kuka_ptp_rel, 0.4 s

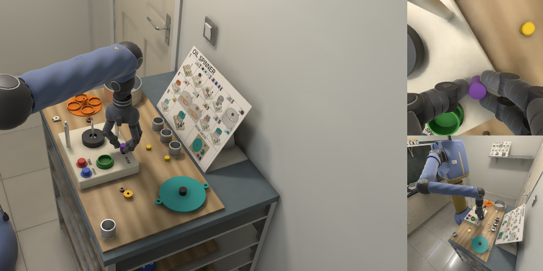R joints 77 34 -92 89 -80 -10 158, 797 -189 93, -1 0 -100, 97 -24 -1, 12, tips 0 -19 177, 15 15 178, -15 16 178. Torso joints 900. Base. Camera 807 -1326 1141, 17 74 -65, 98 -14 11

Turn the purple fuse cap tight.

PTP_REL {A1 1.93, A2 -0.10, A3 -3.31, A4 0.28, A5 1.92, A6 1.32, A7 -34.55}
GRIP(23.2)
SET_thumb({thumb_x 0.0, thumb_y -5.2, thumb_z 0.7})
SET_index({index_x 0.0, index_y 5.9, index_z 0.5})
SET_middle({middle_x 0.0, middle_y 5.7, middle_z 0.5})
SET_torso({t1 1.8})
